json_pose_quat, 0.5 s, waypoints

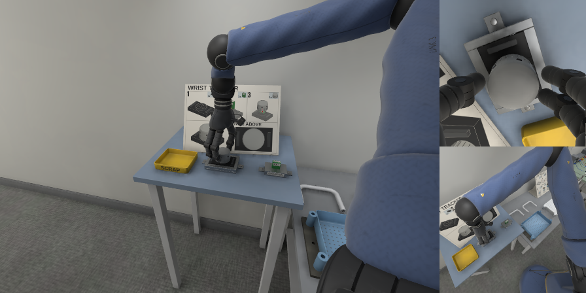R 626 -446 943, 0 0 -100, -28 96 0, 65, tips 0 -45 176, 15 43 178, -15 43 178. Head -37 30. Camera 127 -61 1328, 69 -52 -50, -60 -80 0
{"arm": {"position": [0.626, -0.446, 0.943], "rotation": [0.000, 0.141, -0.990, -0.002], "gripper": 0.065, "thumb": [0.000, -0.045, 0.176], "index": [0.015, 0.043, 0.178], "middle": [-0.015, 0.043, 0.178]}, "head": [-0.641, 0.517]}

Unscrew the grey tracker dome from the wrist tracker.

{"arm": {"position": [0.625, -0.446, 0.942], "rotation": [0.001, 0.021, -1.000, -0.002], "gripper": 0.066, "index": [0.015, 0.044, 0.178]}}
